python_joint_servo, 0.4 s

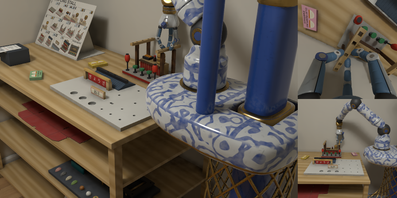R joints -1 46 -50 97 42 58 -63, 466 -264 159, -1 2 -100, 100 -2 -1, 21, tips 0 -18 147, 16 10 147, -15 10 146. Torso joints 590. Base. Camera -598 903 647, 64 -64 -43, -70 -72 1
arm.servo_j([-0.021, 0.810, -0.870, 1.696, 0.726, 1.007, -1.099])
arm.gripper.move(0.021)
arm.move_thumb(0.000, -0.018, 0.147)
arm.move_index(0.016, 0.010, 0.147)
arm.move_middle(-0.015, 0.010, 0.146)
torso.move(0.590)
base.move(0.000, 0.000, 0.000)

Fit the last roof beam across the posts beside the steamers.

arm.servo_j([-0.017, 0.818, -0.861, 1.699, 0.733, 0.996, -1.103])
arm.gripper.move(0.020)
arm.move_thumb(0.000, -0.017, 0.147)
arm.move_index(0.017, 0.010, 0.147)
arm.move_middle(-0.016, 0.010, 0.146)
